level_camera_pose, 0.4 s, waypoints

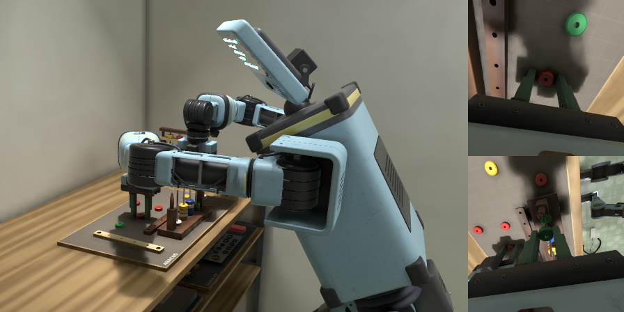R -93 435 1315, 0 100 0, 94 0 -35, 25. L -258 547 1283, -1 100 0, -94 -1 35, 38. Base. Camera 573, 1 26 96, 100 -5 0
R477609579500600500594500465025 L435637571499600500406499535038 B500500500

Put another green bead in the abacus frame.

R476624579500600500594500465000
